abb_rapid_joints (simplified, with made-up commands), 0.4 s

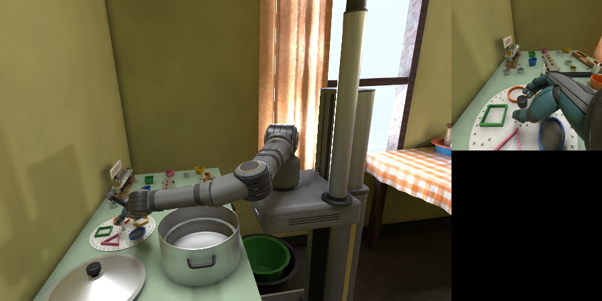R joints -61 99 -81 77 43 48 133, 617 4 52, 69 -22 -69, -31 -95 0, 38, tips 12 14 105, 18 65 105, 4 64 105. Torso joints 582. Base. Camera 356 777 493, -13 -95 -29, -99 14 -4
MoveAbsJ [-61.2,99.3,-80.9,77.4,43.2,48.5,133.2], v10, fine, tool0;
g_MoveTo 38.0;
Set_thumb [12.1,13.9,104.8];
Set_index [17.7,64.5,105.1];
Set_middle [3.5,64.4,105.0];
Set_torso [581.6];
Set_base [0.0,0.0,0.0];

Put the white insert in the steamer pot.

MoveAbsJ [-61.4,99.3,-80.9,77.5,43.2,48.5,133.2], v10, fine, tool0;
g_MoveTo 23.6;
Set_thumb [13.1,23.9,104.8];
Set_index [17.7,56.5,105.1];
Set_middle [3.5,56.4,105.0];
Set_base [0.1,0.1,0.0];
